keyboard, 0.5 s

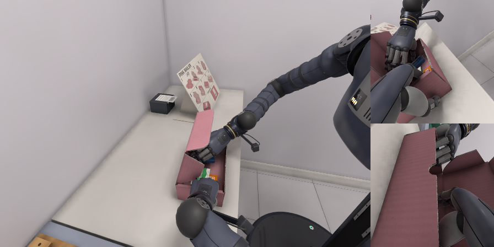R 38 499 502, -67 71 20, -50 -24 -83, 96, tips 15 -11 123, 21 106 124, 4 106 126, -13 107 122, -28 103 103. L 57 522 326, 5 97 22, -29 23 -93, 5, tips 16 -40 123, 20 -61 124, 4 -59 125, -12 -63 121, -27 -60 110. Base. Camera 543, -2 56 83, 100 4 0

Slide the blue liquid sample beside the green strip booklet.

R> f1 thumb 0 -1 -1 L> x5 little 0 1 0
